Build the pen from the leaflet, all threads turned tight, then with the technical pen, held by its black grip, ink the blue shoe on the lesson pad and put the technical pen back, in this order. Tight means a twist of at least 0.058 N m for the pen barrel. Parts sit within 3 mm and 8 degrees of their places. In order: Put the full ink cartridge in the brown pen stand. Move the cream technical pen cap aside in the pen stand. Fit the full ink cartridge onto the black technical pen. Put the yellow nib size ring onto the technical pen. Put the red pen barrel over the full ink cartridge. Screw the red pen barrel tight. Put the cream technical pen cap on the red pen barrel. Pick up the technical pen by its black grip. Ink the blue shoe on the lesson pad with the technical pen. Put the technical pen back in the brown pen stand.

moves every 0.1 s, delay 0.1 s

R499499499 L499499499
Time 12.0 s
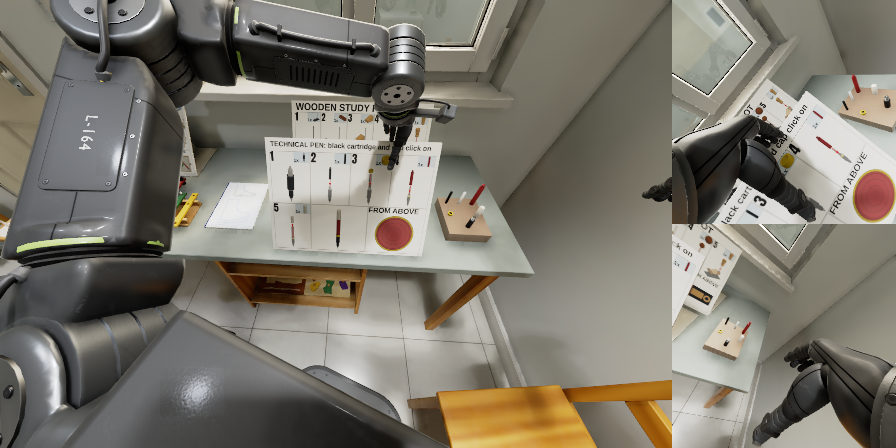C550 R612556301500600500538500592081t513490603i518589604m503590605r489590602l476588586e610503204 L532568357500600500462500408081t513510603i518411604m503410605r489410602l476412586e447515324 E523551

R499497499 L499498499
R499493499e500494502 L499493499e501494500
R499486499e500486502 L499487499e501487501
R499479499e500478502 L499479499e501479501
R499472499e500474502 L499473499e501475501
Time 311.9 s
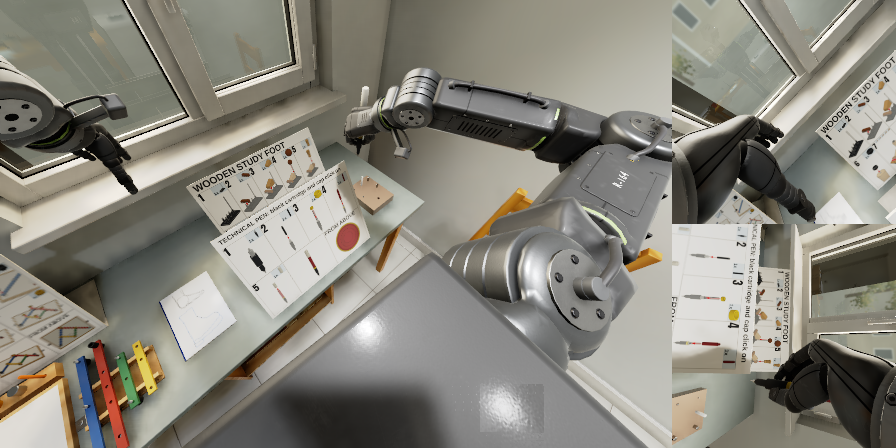C555 R514585374511581557401503515007t515529604i518550605m504547604r492528587l486528574e600551315 L409566324500600500560500420081t513510603i518411604m503410605r489410602l476412586e394513234 E464555

B508448491
B507454492
B506460493
B505466494
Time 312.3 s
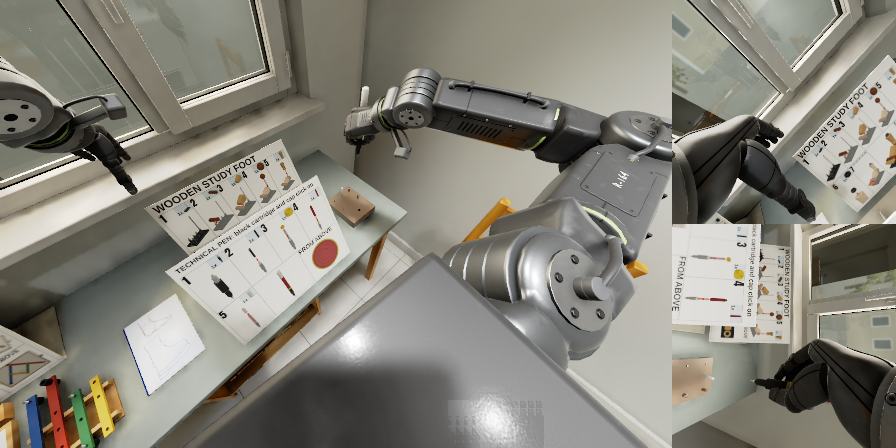C555 R514586374511581557401503515007t515529604i518550605m504547604r492528587l486528574e599551315 L409566324500600500560500420081t513510603i518411604m503410605r489410602l476412586e393513234 E464555

B505472496
B504478497
B502485498
hold
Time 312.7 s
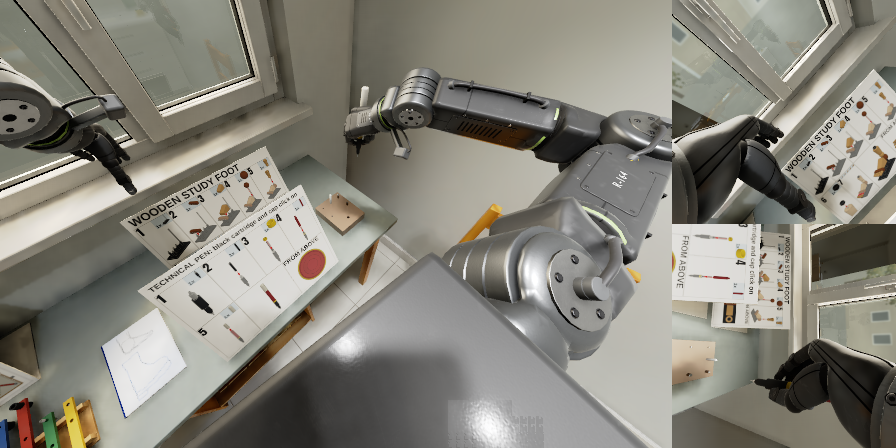C555 R514586374511581557401503515007t515529604i518550605m504547604r492528587l486528574e599551315 L409566324500600500560500420081t513510603i518411604m503410605r489410602l476412586e393513234 E464555

hold
hold
hold
hold
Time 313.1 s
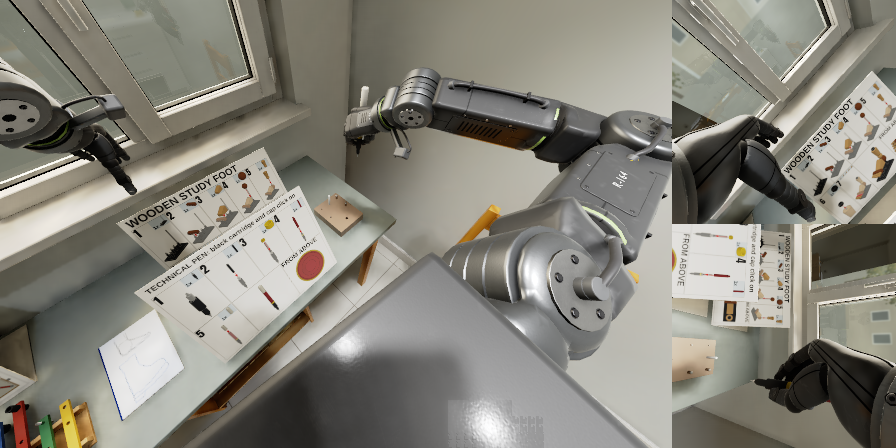C555 R514585374511581558401503515007t515529604i518550605m504547604r492528587l486528574e600551317 L409566324500600500560500420081t513510603i518411604m503410605r489410602l476412586e394513235 E464555

hold
hold
hold
hold
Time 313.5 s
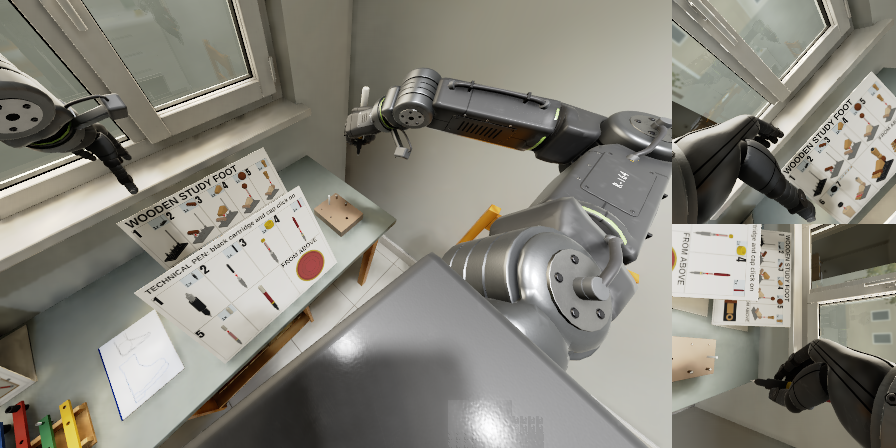C555 R514586374511581557401503515007t515529604i518550605m504547604r492528587l486528574e600551316 L409566324500600500560500420081t513510603i518411604m503410605r489410602l476412586e394513235 E464555

hold
hold
hold
R499510498
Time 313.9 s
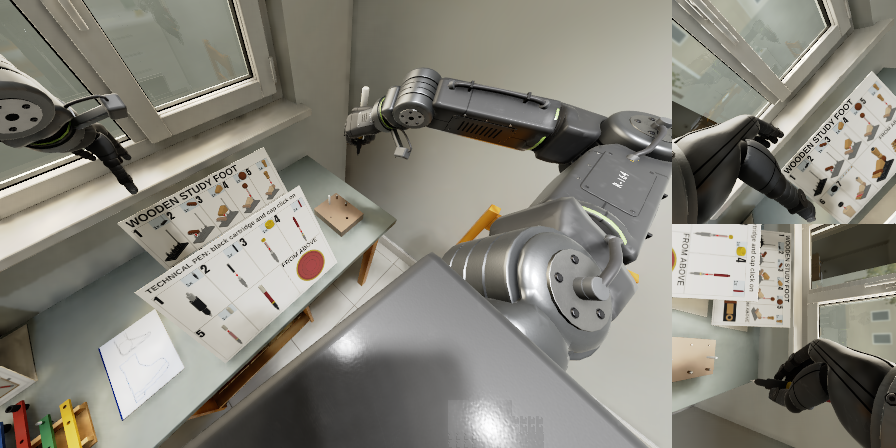C555 R514585374511581557401503515007t515529604i518550605m504547604r492528587l486528574e600551316 L409566324500600500560500420081t513510603i518411604m503410605r489410602l476412586e394513235 E464555

R498523498
R496541498
R495554498500499500500
R495563498
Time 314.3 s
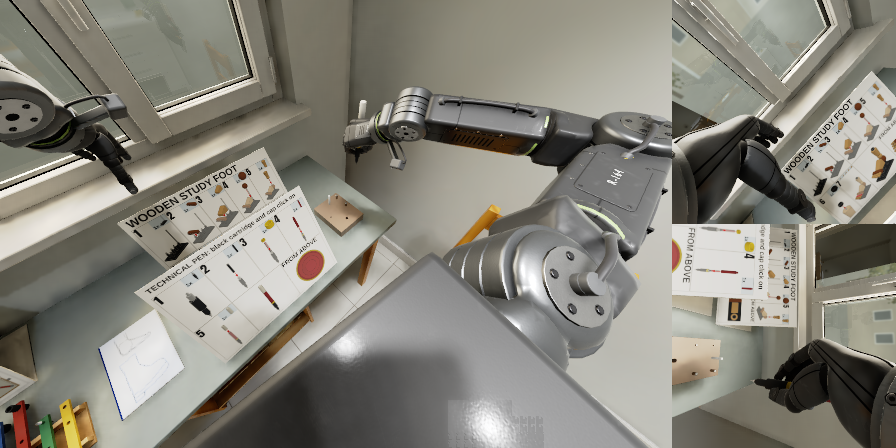C555 R513597375511581557401503515007t515529604i518550605m504547604r492528587l486528574e599551317 L409566324500600500560500420081t513510603i518411604m503410605r489410602l476412586e394513235 E464555

R495566498
R495567498500499500500
R494567497
R494567497
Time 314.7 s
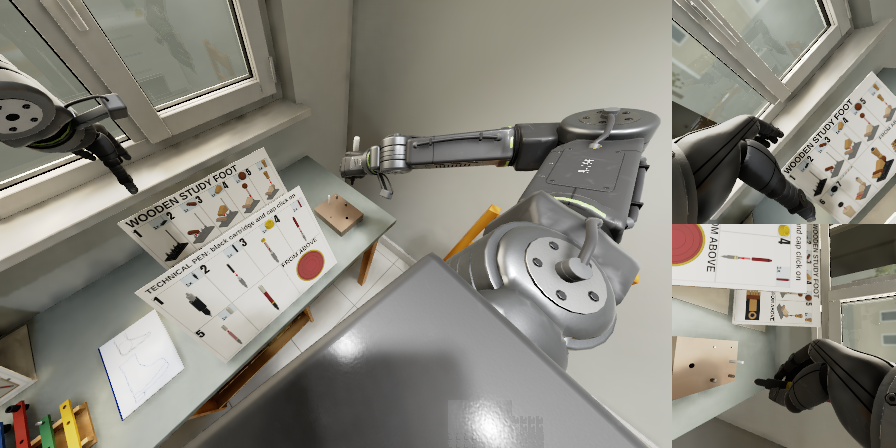C555 R512621375511581557401503514007t515529604i518550605m504547604r492528587l486528574e593552323 L409566324500600500560500420081t513510603i518411604m503410605r489410602l476412586e394513235 E464555

R494564497500499500500
R495555497
R497544497500499500500
R499534497
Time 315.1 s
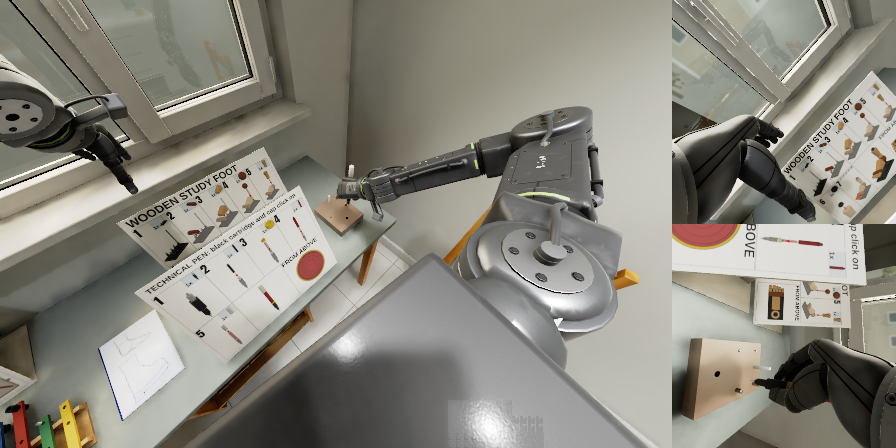C555 R510641374510581557401503513007t515529604i518550605m504547604r492528587l486528574e585557330 L409566324500600500560500420081t513510603i518411604m503410605r489410602l476412586e394513235 E464555

R499526498
R499516498
hold
hold
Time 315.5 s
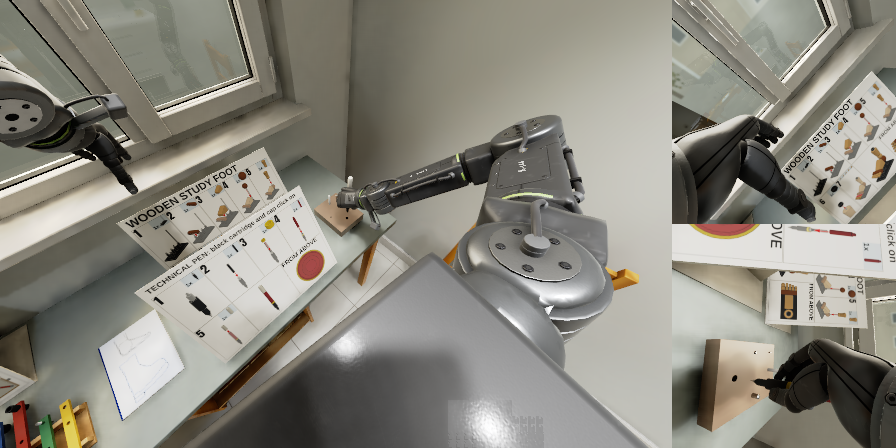C555 R510648374510581557401503513007t515529604i518550605m504547604r492528587l486528574e582561331 L409566324500600500560500420081t513510603i518411604m503410605r489410602l476412586e394513235 E464555

R500500499
hold
hold
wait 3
R500505499
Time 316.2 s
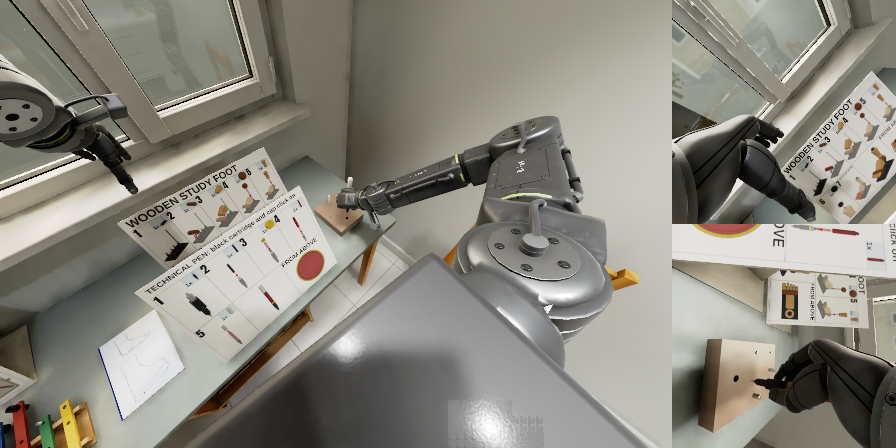C555 R510648374510581557401503513007t515529604i518550605m504547604r492528587l486528574e582561331 L409566324500600500560500420081t513510603i518411604m503410605r489410602l476412586e394513235 E464555

R500512499
R501517499
R501517499
R500516499
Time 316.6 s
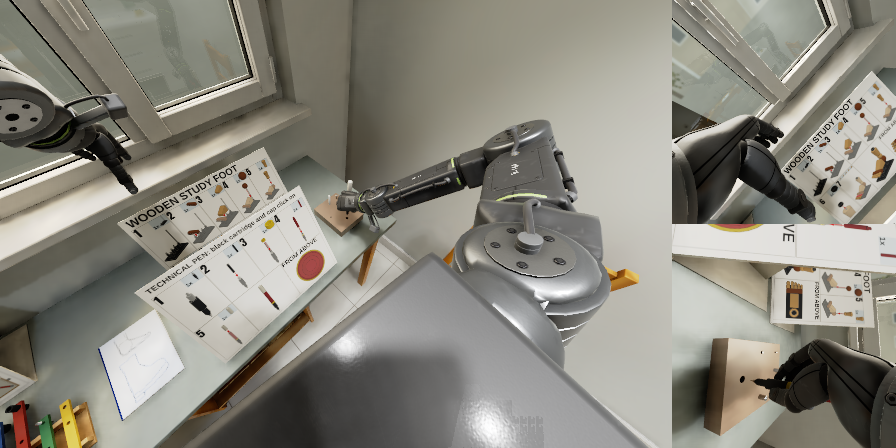C555 R510653374510581557401503513007t515529604i518550605m504547604r492528587l486528574e580564332 L409566324500600500560500420081t513510603i518411604m503410605r489410602l476412586e394513235 E464555

R500514499
R500514498
R500513498
R500513498e490507504
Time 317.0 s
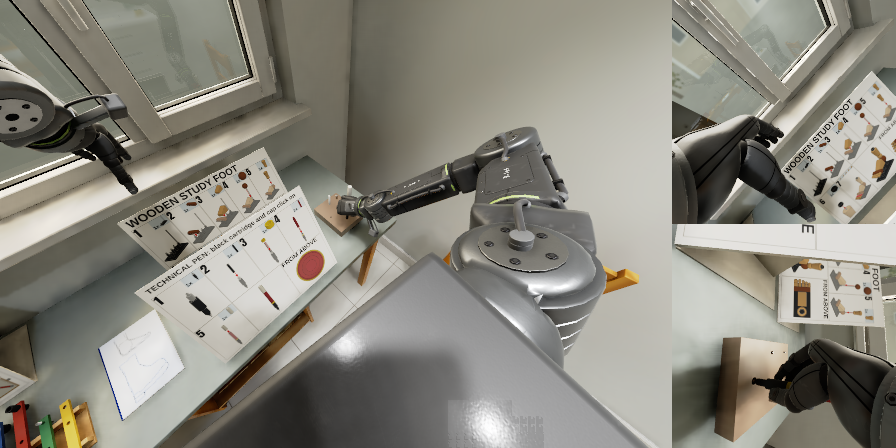C555 R510659374510581557401503513007t515529604i518550605m504547604r492528587l486528574e578567332 L409566324500600500560500420081t513510603i518411604m503410605r489410602l476412586e394513235 E464555

R500512499e491507503
R500510499
R500507499
hold
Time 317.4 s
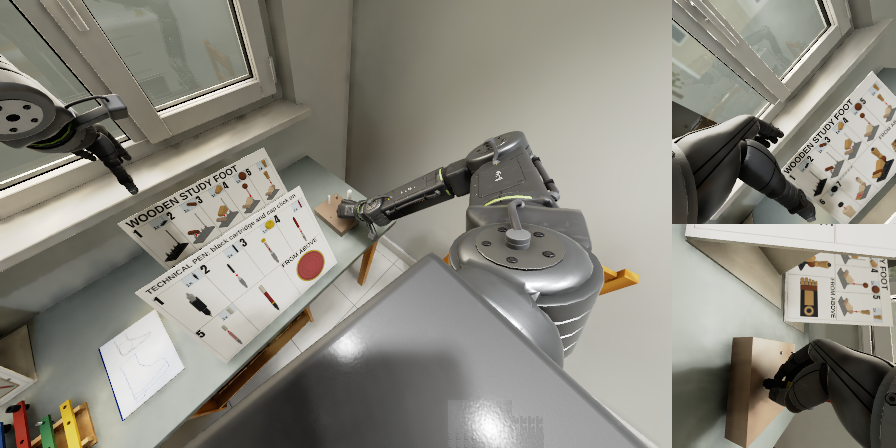C555 R510663374510581557401503513007t515529604i518551605m504547604r492528587l486528574e576570332 L409566324500600500560500420081t513510603i518411604m503410605r489410602l476412586e394513235 E464555

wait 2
Rt499508498i500495499r500498498
Rt500503500i500498500m500499500r500499499l501500500
Rt500499500i500501500m500501500r500501500l499500500
Rt500499500m500501500l499501500
Rt500498500i500502500m500502500r500502500
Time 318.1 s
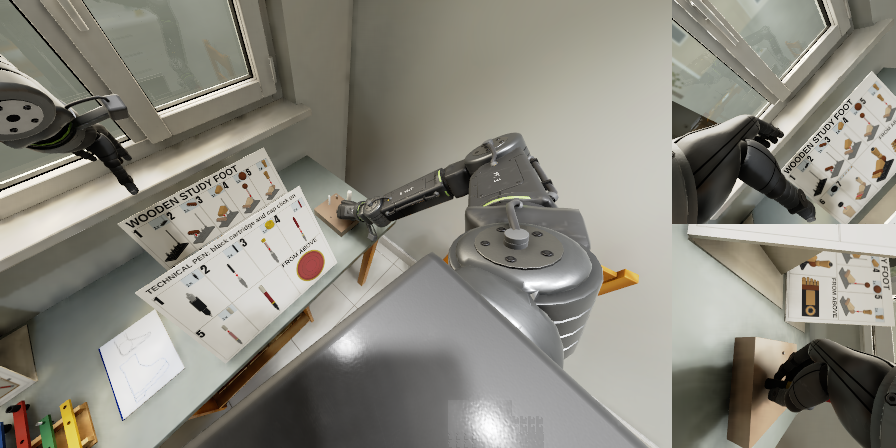C555 R510663374510581557401503513010t515528605i518552606m504548604r492529588l485528574e576570332 L409566324500600500560500420081t513510603i518411604m503410605r489410602l476412586e394513235 E464555

Rt500498500i500502500m500503500r500502501l499502501
Rt499494499i500506499m500507500r499511506l496509508
Rt499489500i499510500m500513501r498527511l493527516
Rt499489500i499510500m500513501r498531511l492535515
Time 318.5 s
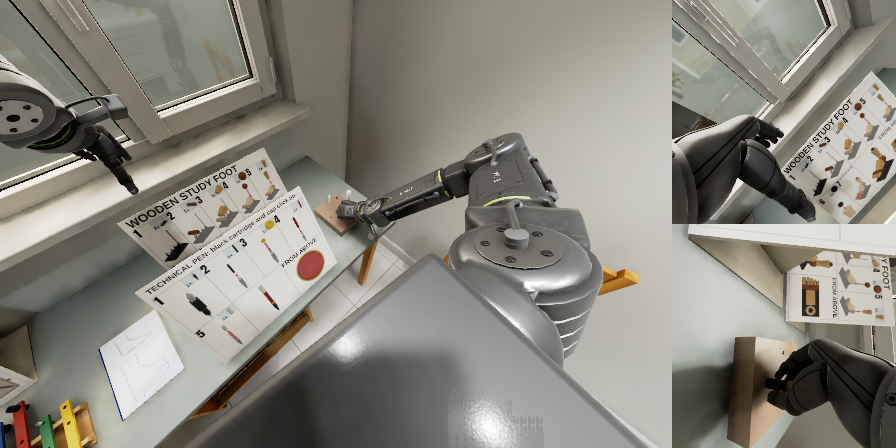C555 R510663374510581557401503513022t514522604i518558605m504555605r491541595l480539584e576570332 L409566324500600500560500420081t513510603i518411604m503410605r489410602l476412586e394513235 E464555

Rt499492500r500527507l496525508
Rr500512503l500512501
Rr500503501l501504500
hold
